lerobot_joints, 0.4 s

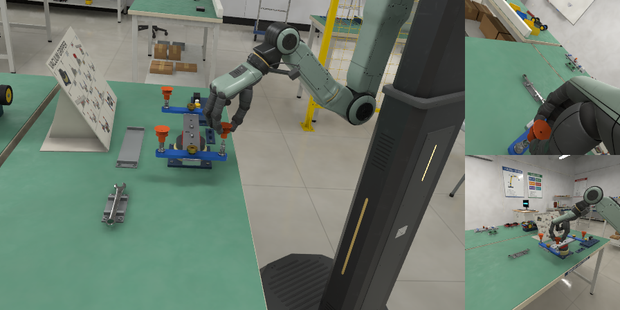R joints -77 -3 134 3 -90 -6, 150 429 982, 4 7 -100, 11 99 7, 21, tips 20 37 148, 30 77 149, 8 76 149, -14 51 67. Torso joints 703. Base. Camera -626 1004 1432, 69 -54 -48, -56 -82 11
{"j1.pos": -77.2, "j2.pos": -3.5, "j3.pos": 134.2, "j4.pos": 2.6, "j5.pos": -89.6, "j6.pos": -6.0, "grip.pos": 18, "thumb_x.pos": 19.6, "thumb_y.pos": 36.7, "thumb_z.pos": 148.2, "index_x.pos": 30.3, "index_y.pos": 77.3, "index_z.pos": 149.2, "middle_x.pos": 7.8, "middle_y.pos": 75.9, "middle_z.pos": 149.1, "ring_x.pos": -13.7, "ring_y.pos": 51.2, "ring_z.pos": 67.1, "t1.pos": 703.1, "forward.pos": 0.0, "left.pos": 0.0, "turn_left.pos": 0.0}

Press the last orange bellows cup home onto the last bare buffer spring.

{"j1.pos": -77.0, "j2.pos": -3.6, "j3.pos": 134.2, "j4.pos": 2.3, "j5.pos": -89.6, "j6.pos": -6.2, "grip.pos": 6, "thumb_x.pos": 20.5, "thumb_y.pos": 43.0, "thumb_z.pos": 146.0, "index_x.pos": 30.2, "index_y.pos": 74.9, "index_z.pos": 148.5, "middle_x.pos": 7.7, "middle_y.pos": 72.4, "middle_z.pos": 147.9, "ring_x.pos": -13.6, "ring_y.pos": 51.3, "ring_z.pos": 67.0, "t1.pos": 703.2, "forward.pos": -0.1, "left.pos": 0.0, "turn_left.pos": 0.0}
